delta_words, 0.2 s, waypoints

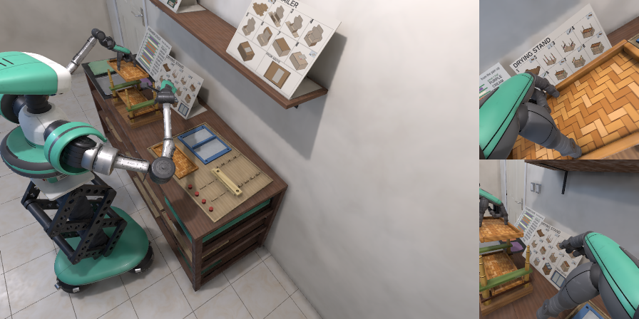R -308 799 1180, -43 77 48, 24 -41 88, 96, tips 15 -12 123, 21 106 124, 4 106 125, -13 107 122, -28 104 102. L -568 855 1499, 9 99 -8, -77 1 -64, 61, tips 16 9 124, 15 -90 126, 7 -43 74, -10 -40 66, -22 -39 60. Base. Camera 1191, 9 72 69, 99 -12 0

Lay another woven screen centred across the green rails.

R right 0t500500500i500500500m500500500r500500500l500500500 L up 1 open 35t500533482i499470490m500500500r500500500l500500500 B500500500
